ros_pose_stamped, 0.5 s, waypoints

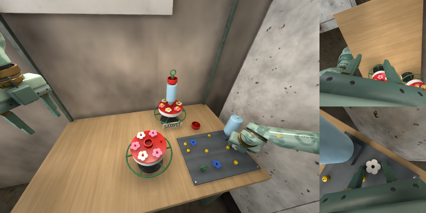R 480 -411 17, 31 -22 -92, -57 -82 0, 48. L 379 339 317, 1 0 -100, 95 -32 1, 60. Base. Head 0 38. Camera 160 0 539, 79 0 -61, 0 -100 0
right_pose: {position: {x: 0.4798, y: -0.4114, z: 0.0169}, orientation: {x: 0.936, y: -0.293, z: 0.187, w: 0.060}}
right_gripper: {position: 0.0476}
left_pose: {position: {x: 0.3786, y: 0.3393, z: 0.3169}, orientation: {x: 0.811, y: 0.585, z: 0.005, w: 0.004}}
left_gripper: {position: 0.0596}
base: {forward: 0.0000, left: 0.0000, turn_left: 0.000}
head: {pan: 0.000, tilt: 0.661}

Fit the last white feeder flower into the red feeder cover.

right_pose: {position: {x: 0.4793, y: -0.4115, z: 0.0254}, orientation: {x: 0.936, y: -0.293, z: 0.187, w: 0.059}}
right_gripper: {position: 0.0000}
base: {forward: 0.0002, left: 0.0001, turn_left: 0.000}
head: {pan: -0.003, tilt: 0.661}
